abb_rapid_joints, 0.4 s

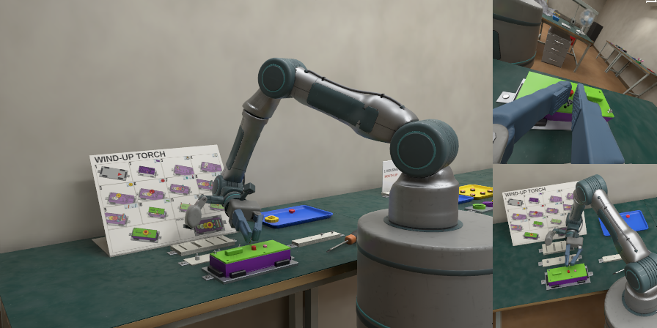R joints -14 60 94 36 93 6, 376 233 877, -87 40 -31, 36 92 16, 8. Torso joints 182. Base. Camera -553 1026 1245, 76 -64 -15, -65 -76 -2
MoveAbsJ [-13.5,60.3,93.5,36.1,93.0,5.8], vmax, fine, tool0;
g_MoveTo 7.9;
Set_torso [181.5];
Set_base [0.0,0.0,0.0];

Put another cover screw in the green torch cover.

MoveAbsJ [-13.3,61.1,93.5,35.9,92.4,5.3], vmax, fine, tool0;
g_MoveTo 8.1;
Set_base [0.1,-0.2,0.0];
